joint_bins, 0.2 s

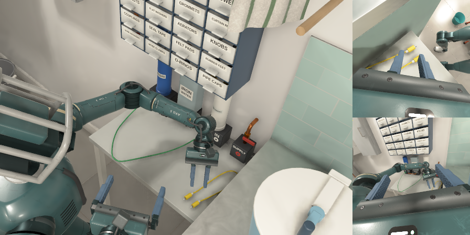R joints 66 35 6 129 -77 81 15, 313 -132 454, 32 94 -7, 95 -32 4, 110. L joints 81 39 -79 78 -65 76 -64, 530 116 80, -10 -60 -79, -99 15 0, 34. Torso joints 252. Base. Camera 316 -580 1149, 11 68 -72, 99 -9 7

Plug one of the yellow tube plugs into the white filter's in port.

128 128 128 128 128 128 128 255 128 112 129 107 133 148 97 80 128 128 128 128
